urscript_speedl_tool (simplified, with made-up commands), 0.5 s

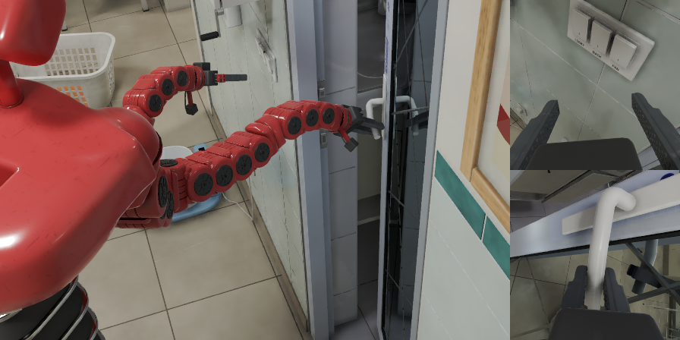R 197 1292 1505, 67 62 42, 70 -71 -8, 17. L -182 1215 1673, 57 51 65, 82 -29 -49, 80. Camera 2352, -6 68 73, 100 9 0

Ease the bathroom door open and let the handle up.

right: speedl(in_tool([0.002, 0.010, -0.002, 0.02, -0.07, -0.07]), a=5)
right: rq_move(253)
left: speedl(in_tool([0.000, -0.001, -0.001, 0.00, 0.00, 0.00]), a=5)
left: rq_move(1)
